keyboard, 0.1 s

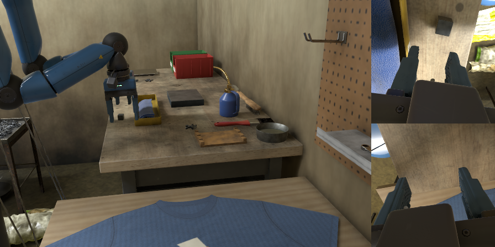R -205 340 1043, 3 100 2, 99 -3 14, 66. L -266 380 1374, 0 100 0, -100 0 2, 38. Base. Camera 450, -1 33 94, 100 3 0

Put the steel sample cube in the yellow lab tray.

R> s22 L> a3 s8
